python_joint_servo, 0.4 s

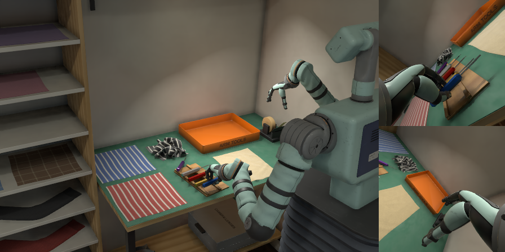R joints 47 27 -15 116 83 -145 95, 505 -168 289, 0 0 -100, 100 0 0, 81, tips 13 -10 103, 18 89 104, 3 90 105. L joints 3 24 -23 112 5 -61 56, 464 208 50, 34 0 -94, -94 -1 -34, 11, tips 13 -27 104, 17 -51 105, 3 -51 105. Torso joints 284. Base. Camera -649 1158 1013, 72 -53 -44, -59 -81 2
right.servo_j([0.820, 0.479, -0.264, 2.022, 1.452, -2.539, 1.661])
right.gripper.move(0.081)
right.move_thumb(0.013, -0.010, 0.103)
right.move_index(0.018, 0.089, 0.104)
right.move_middle(0.003, 0.090, 0.105)
left.servo_j([0.060, 0.420, -0.394, 1.954, 0.092, -1.062, 0.979])
left.gripper.move(0.011)
left.move_thumb(0.013, -0.027, 0.104)
left.move_index(0.017, -0.051, 0.105)
left.move_middle(0.003, -0.051, 0.105)
torso.move(0.284)
base.move(0.000, 0.000, 0.000)

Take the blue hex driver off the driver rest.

right.servo_j([0.822, 0.480, -0.263, 2.022, 1.455, -2.541, 1.663])
left.servo_j([0.143, 0.347, -0.438, 1.918, 0.056, -1.114, 0.995])
left.gripper.move(0.000)
left.move_thumb(0.014, -0.043, 0.099)
left.move_index(0.017, -0.040, 0.101)
left.move_middle(0.004, -0.045, 0.102)
